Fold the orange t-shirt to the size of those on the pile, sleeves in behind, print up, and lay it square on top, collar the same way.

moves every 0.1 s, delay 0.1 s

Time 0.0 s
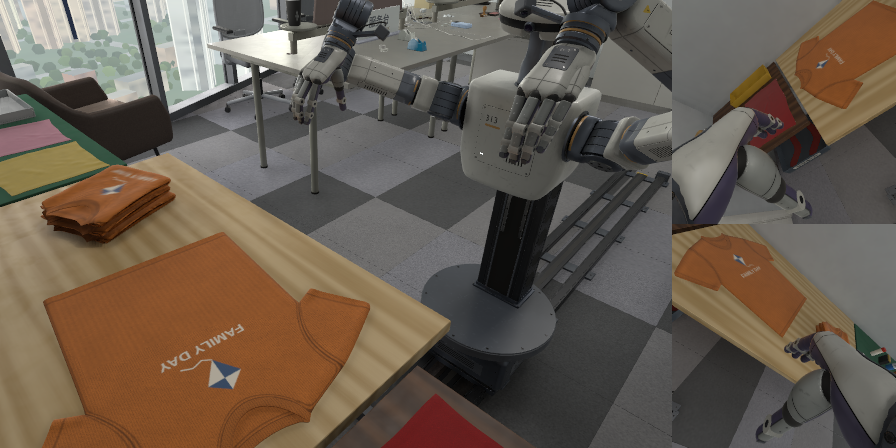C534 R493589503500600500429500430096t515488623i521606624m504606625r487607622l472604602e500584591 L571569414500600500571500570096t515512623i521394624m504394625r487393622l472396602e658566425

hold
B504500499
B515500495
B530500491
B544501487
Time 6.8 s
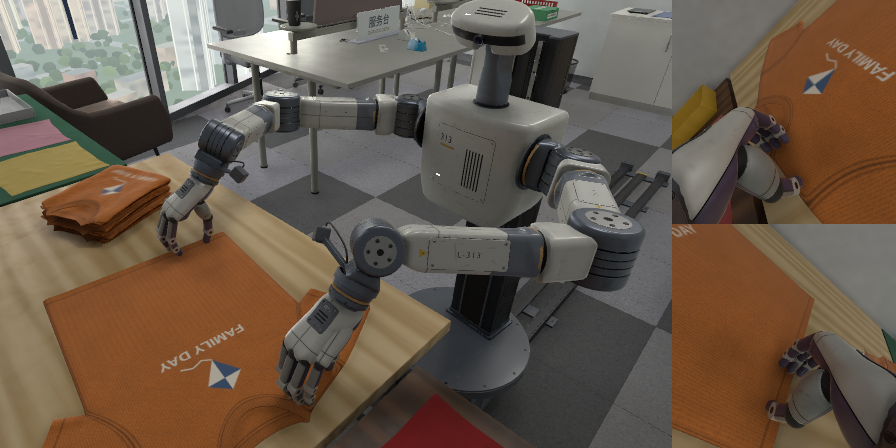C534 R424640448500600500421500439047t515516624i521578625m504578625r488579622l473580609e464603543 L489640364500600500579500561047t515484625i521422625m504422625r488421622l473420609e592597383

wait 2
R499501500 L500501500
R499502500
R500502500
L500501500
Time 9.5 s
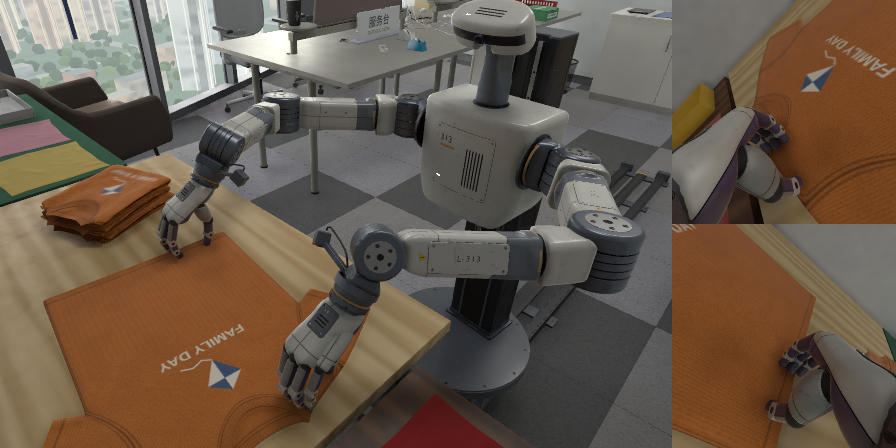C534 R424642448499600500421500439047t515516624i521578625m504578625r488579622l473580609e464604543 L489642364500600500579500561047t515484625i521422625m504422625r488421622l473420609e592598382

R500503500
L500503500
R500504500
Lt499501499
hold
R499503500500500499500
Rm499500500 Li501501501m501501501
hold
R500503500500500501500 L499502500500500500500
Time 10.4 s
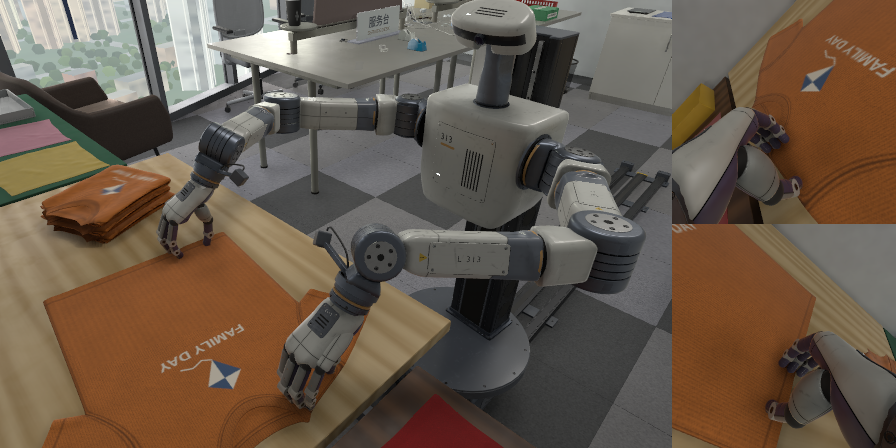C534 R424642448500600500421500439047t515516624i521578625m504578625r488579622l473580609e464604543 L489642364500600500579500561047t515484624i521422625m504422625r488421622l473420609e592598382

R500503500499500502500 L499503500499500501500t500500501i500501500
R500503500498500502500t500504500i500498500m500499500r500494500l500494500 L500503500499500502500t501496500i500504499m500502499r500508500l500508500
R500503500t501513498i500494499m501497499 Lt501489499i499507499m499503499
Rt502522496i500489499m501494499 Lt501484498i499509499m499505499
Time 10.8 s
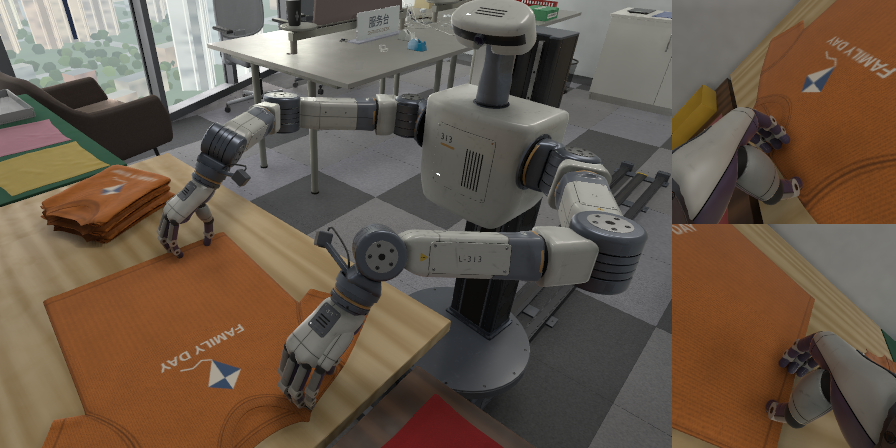C534 R424641448498600499421498439046t515517624i521578625m503578625r488578622l473579609e464604544 L489642364498600499579502561046t515484624i521424626m505423626r488423622l472421609e593598382

Rt502521495i500489498m501494499r500497500l500498500 Li499507499r500504500l500503500
Rt501510498i500494499m500495500r500496500l500496500 Lt500494499m500504499r500504500l500503500
Rt499500501i500497500m500496500r500494500l500494500 Lt500500501i500503500m500503500r500505500l500505500
Rt499495503i500500501m500498501 Lt500502501
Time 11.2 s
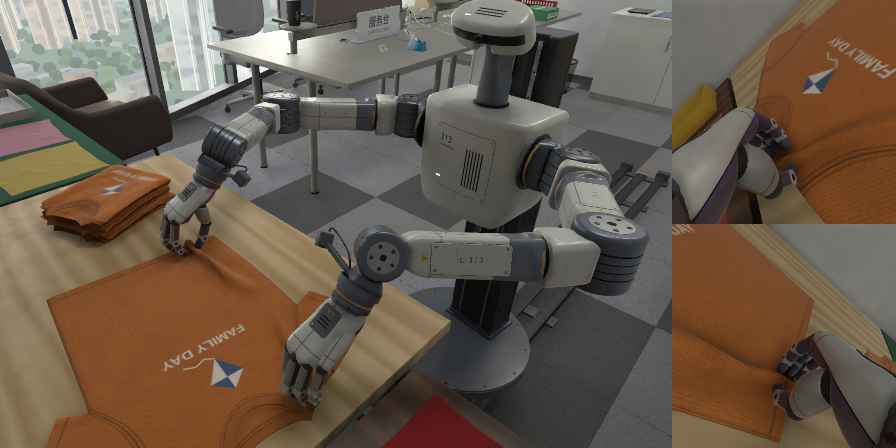C534 R424642448498600498421497439016t517538620i521567624m504571624r488571622l473573609e464605544 L489642363498600499579503561025t516470622i520432625m504428624r488431622l472429609e593598382

Rt499493503i500502501m500500501r500499500l500499500 Lt500504501i501499500m500500501r499500500l500501500
Rt499489502i500505501m500503501r500504500l500504500 Lt499507501i500496500m500498500r500495500l500495500
Rt499486502i500506501m500504501r500507500l500507500 Lt499509501i500494500m500497500r500492500l500492500
Rt499487502i500506501 Lt499509502i500494501m500497501
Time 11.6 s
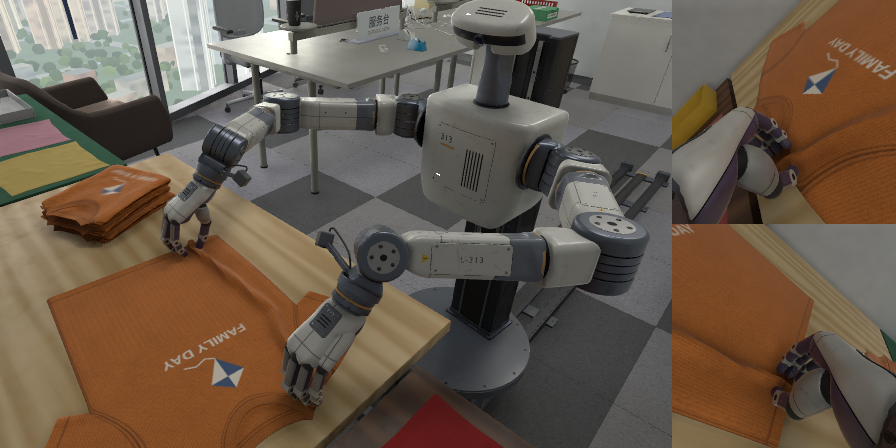C534 R424642448497600498421497439022t516532623i521568625m504570625r488569622l473570609e464605544 L489642363498600499579503561026t516472623i521432625m504429625r487432622l472431609e593598382

Rt500488501m500503500 L499502500t500508502m500498501
Rt500490501 Lt500508501
Rt500491501
Rt500497501i500499500r500495500l500496500 Lt500504501i500502500m500502500r500502500l500502500
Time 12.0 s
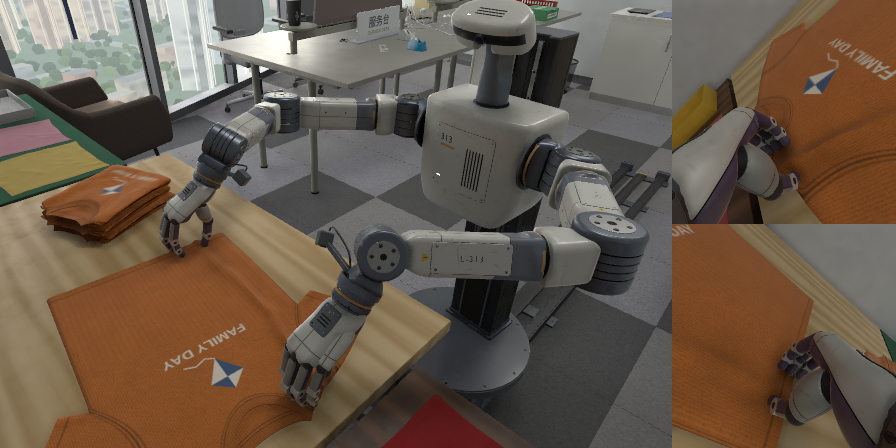C534 R424641448498600498421497439037t515521624i521574626m504574625r488574622l473576609e464604544 L489641363498600499579503561037t515478625i521426626m504427626r488426622l472424609e593598382

Rt501508499i500495499m500498500r500494500l500494500 Lt500500501m500501500r500505500l500505500
Rt501518497i500491498m500496499 Lt501492499i500504499m500502499r500506500l500506500
Rt502526493i500487497m500494498 Lt501485497i500507499m500504499r500506500l500505500
Rt502524493i500488497m500493498r500498500l500498500 Lt501483496i500508498m500505499l500503500
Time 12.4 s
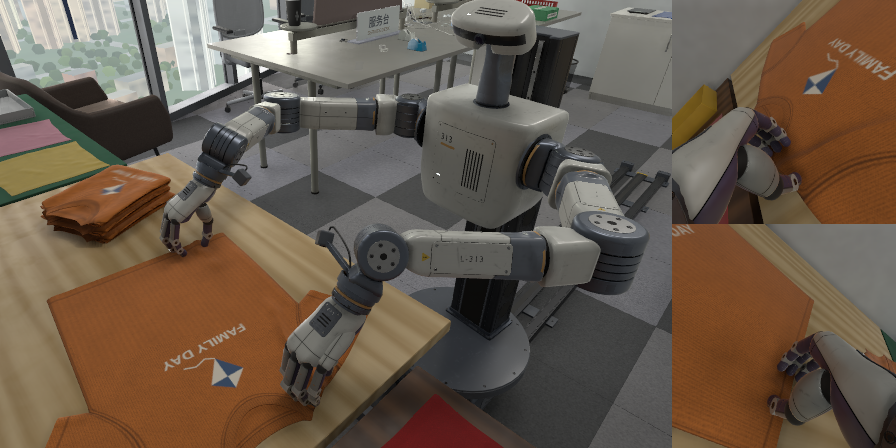C534 R424641448498600498421497439035t515522624i521571625m504573625r488569622l472571609e464605544 L489641364498600499579503561037t515479625i521428626m504428626r488429622l472427609e593598382

Rt501513495m500494499r500497500l500497500 Lt501483495i500509498m500505499l500502500
Rt500500501i500498500m500496501r500495500l500496500 Lt500491498i500506499m500504499r500503500l500503500
Rt499494503i500500501m500499501l500496500 Lt500500501i500502500m500502500r500503500l500503500
Rt499492504i500501501m500500501r500497500 Lt499505502r500504500l500504500
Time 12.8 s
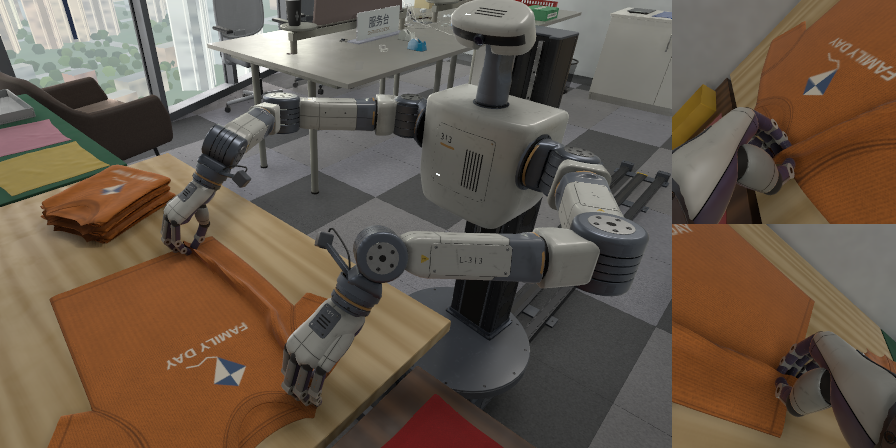C534 R424642448498600498421497439003t517545618i521560623m504565623r488565622l472567609e464605544 L489642363498600499579503561009t516460620i521438623m504434624r488434622l472432609e593599382

Rt499492503i500503501m500501501r499500500l500499500 Lt499506502i500499501m500501501
Rt499491503i500504501m500500501r500501500l500502500 Lt500502501i500500501r500502500l501503500
Rt499490503i500504502r500503500l500503500 Lt500499500i500501500m500502500
Rt499493503i500501502m500498501r501500500l500501500 Lt501495499i500503500m500503500r500502500l500502500
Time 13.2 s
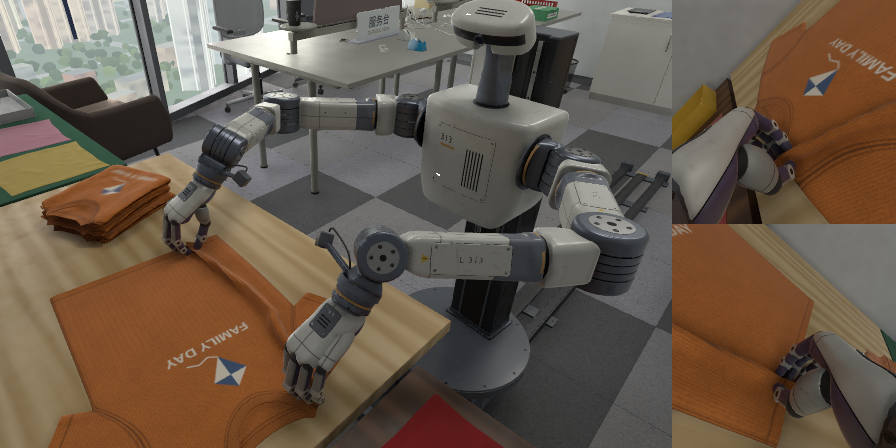C534 R424642448498600498421497439010t516538622i521562624m504565624r487563622l472565609e464605544 L489642364498600499579503561013t515464622i521438624m504435624r488438622l472436609e593598382

Rt500503500i500499500m500499500r500497500l500497500 Lt501489496i500507498m500505499
Rt501513496i500493498m500496499r500495500l500495500 Lt501489496r500502500l500501500
Rt501514495i500492497m500496498r500495500l500495500 Lt500494498r500502500l500502500
Rr500497500 Lt500495499m500503500
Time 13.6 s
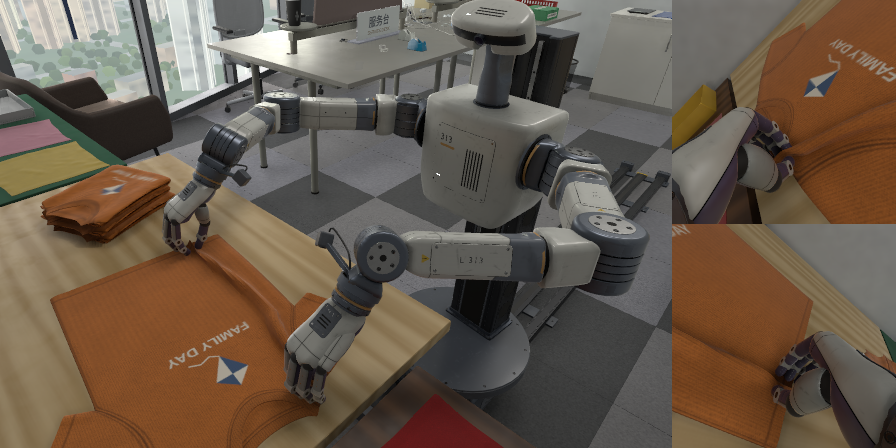C534 R424642448498600498421497439013t515535623i521563625m504564625r488563622l472565609e464605544 L489642364498600499579503561003t516458621i521441624m504438624r488440622l472438609e593599382

Rt501508497i500495498m500497499 Lt501490496i499507498m500504499
Rt501511496i499493498m500497500 Lt501486494i499509497m501505498r500501500l500501500
Rt503522489i499487495m500494498 Lt502479489i499514495m501507497r500502500l500501500
Rt504526485i499484493m500492497r500499500l500499500 Lt503474486i500516493m501508497
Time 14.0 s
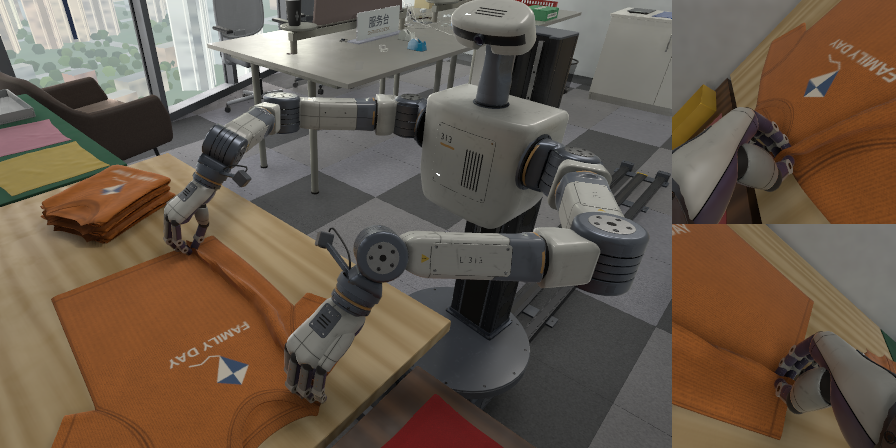C534 R424642448498600498421497439000t516545621i521559624m504561624r488559622l472561609e464605544 L489642364498600499579503561001t516457621i520441624m504440624r488442622l472440609e593599382

Rt504528483i499481492m500491496r500498500l500498500 Lt504471484i500519493m500509497l500501500
Rt504528482 Lt504471483i499520492r500501500l500501500
Rt505529482m501491496l500498500 Lt504470482i498521491m500510496r500502500l500502500
Ri500479491m501490496r500499500 Lt504469481i498522490m500511495l500503500
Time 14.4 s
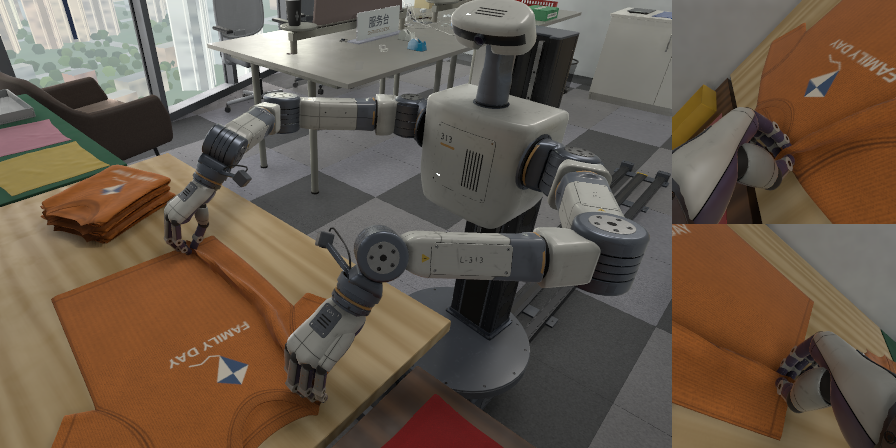C534 R424642448498600498421497439000t515547620i519559624m504560624r488557622l472560609e464605544 L489642364498600499579503561000t517456621i521441625m504442624r488443622l472441609e593598382

Lm501510496r500502500
Rr500499500 Li499523490m501511496
Rl500499500 Lt502468481r500501500
Lr500501500l501501500
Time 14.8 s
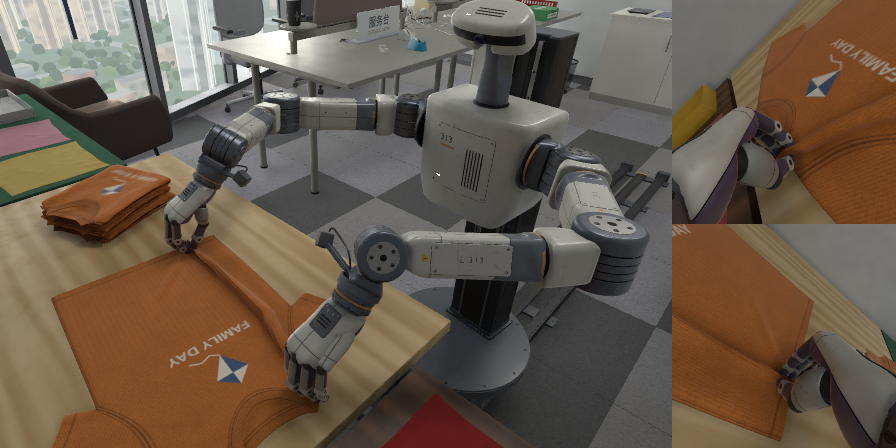C534 R424642448498600498421497439000t514547620i516560624m504559624r488557622l472558609e464605544 L489642363498600499579503561000t519456621i525442625m505442624r488446622l472444609e593598382

Lt504467480i499524490m500511495r500501500
hold
Lr500501500l500501500
Lr500501500
Li499525489
R499499500500500501500 L500499500r500501500l500501500
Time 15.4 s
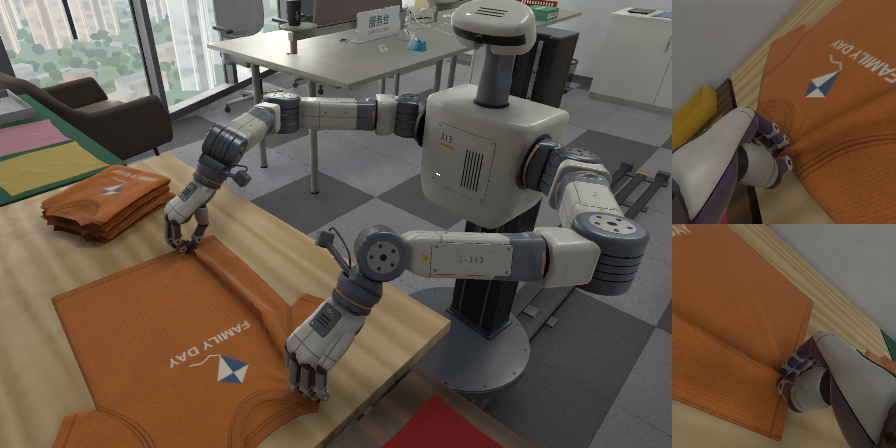C534 R424642448498600498421497439000t514547620i516560624m504559624r488556622l472558609e464605544 L489642364497600499579503561000t517456622i520441625m503443624r488447622l473445609e593598382

R499494500 L500495499499500500500m501512495
R499489500499500501500t506529482 L499489499499500501500t504466479
R499484500 L500485499499500502500
R499482500499500501500 L500482499499500502500r500501500
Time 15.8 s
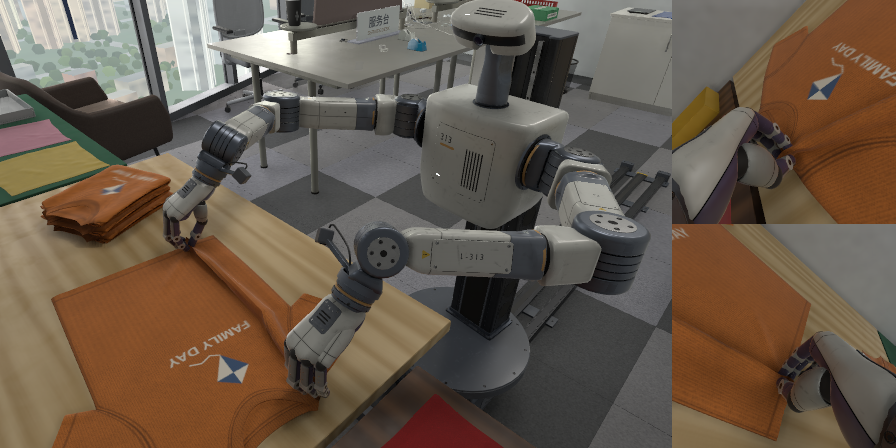C534 R423639448496600497421496439000t514547620i516560624m504559624r488556622l472558609e464604544 L489639363497600498579504561000t518456622i522441626m503444625r488448622l473446609e593598382

R498480499499500502500r500499500 L500481499498500502500t504465479l500501500
R498480499498500503500 L499480498498500502500
R498479499497500503500 L499479499497500503500i498525488
R498478499497500503500 L498479498497500503500i497526488m501513494
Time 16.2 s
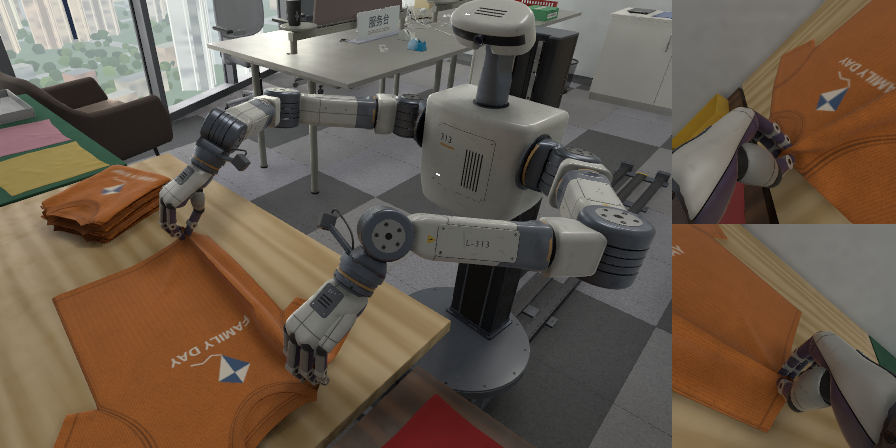C534 R422632448494600496421492439000t514547620i516560624m504559624r488555622l472558609e464601544 L489632363494600495579508561000t518456622i522441626m503443625r488449622l472447609e594595382

R498478498497500504500 L498478498497500504500t504465478r500501500e502490501
R498478498497500504500m500490496 L497478498497500504500e502488502
R497478498497500504500 L497478498497500504500l500501500e502489502
R496477497497500504500i503478491 L497477498497500504500e500494501
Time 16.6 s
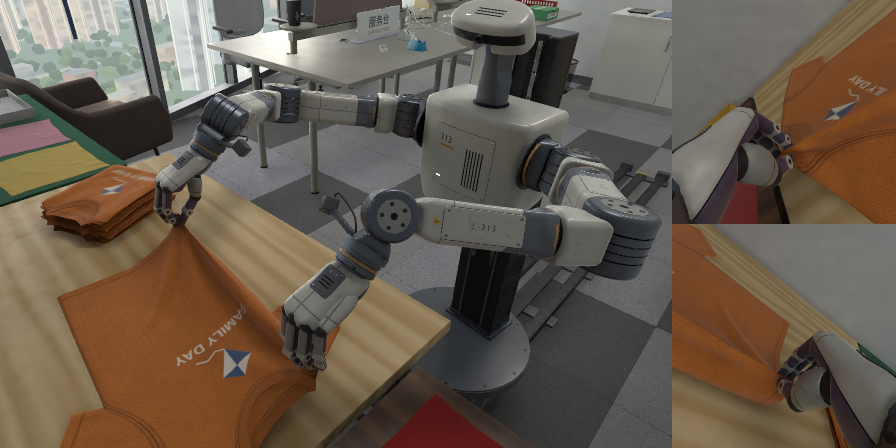C534 R422623447489599492422486439000t514547620i516560624m504558624r488555622l472558609e465598545 L488623362489599491578514561000t518456622i523441626m502444625r488450622l472447609e595592383

R496477497497500504500 L496477497497500504500e500495501
R497478496496500504500t507529482i504477491 L496477497497500504500e500493502
R496478497496500504500l500499500 L496478496496500504500
R496478496496500504500m501491496r500499500 L496477497496500504500
